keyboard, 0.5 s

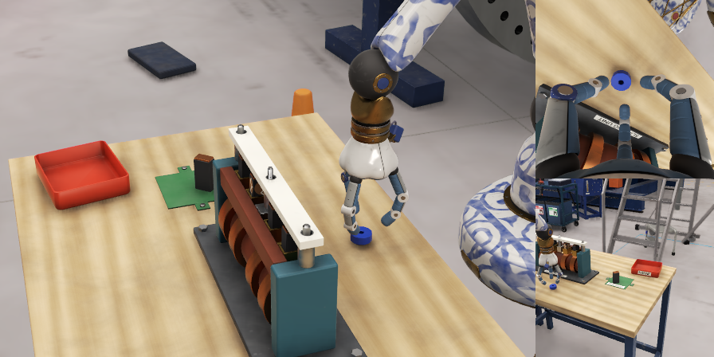R 149 778 1233, -1 100 0, 43 1 -90, 52, tips 0 -34 147, 29 17 147, -29 17 147. Camera 832, -1 50 87, 100 1 0

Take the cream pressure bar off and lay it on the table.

> a8 r42 s6 e11 z23 thumb 0 -8 0 index 8 4 0 middle -7 4 0
